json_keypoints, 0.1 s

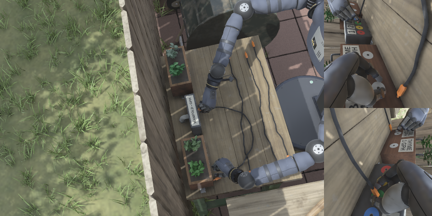R 694 82 49, 62 0 -78, 0 100 0, 5, tips 13 33 124, 16 60 126, 6 45 63, -11 43 56, -22 42 51. L 700 410 50, 62 1 -79, 0 100 1, 5, tips 13 -33 124, 16 -60 126, 6 -45 62, -11 -43 56, -22 -42 51. Base. Camera 763 845 1894, 6 -40 -91, -97 18 -15
{"right": {"points": [619.5, 82.6, 142.9, 694.4, 70.0, 49.1, 694.5, 94.8, 49.2], "thumb": [13.3, 33.0, 124.1], "index": [16.2, 60.4, 125.7], "middle": [6.4, 45.2, 63.0], "ring": [-10.5, 43.3, 55.8], "little": [-22.0, 41.8, 50.8]}, "left": {"points": [625.2, 409.4, 144.6, 699.5, 422.7, 50.5, 699.5, 397.8, 50.3], "thumb": [13.3, -32.7, 124.2], "index": [15.9, -60.1, 126.1], "middle": [6.5, -45.1, 62.5], "ring": [-10.5, -43.4, 55.5], "little": [-22.0, -42.1, 50.7]}, "base": [0.0, 0.0, 0.000]}

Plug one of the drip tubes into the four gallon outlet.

{"right": {"points": [602.5, 83.8, 135.3, 684.6, 69.6, 47.8, 684.7, 97.7, 47.8], "thumb": [14.5, 30.2, 124.1], "index": [15.5, 64.3, 125.2], "middle": [6.4, 44.2, 66.0], "ring": [-10.5, 42.3, 58.8], "little": [-22.0, 40.8, 53.8]}, "left": {"points": [606.8, 410.4, 135.8, 690.0, 424.7, 49.3, 689.8, 396.2, 49.1], "thumb": [13.5, -30.5, 124.3], "index": [14.9, -63.0, 125.1], "middle": [6.5, -44.1, 66.5], "ring": [-10.5, -41.4, 59.5], "little": [-22.0, -41.1, 53.7]}}
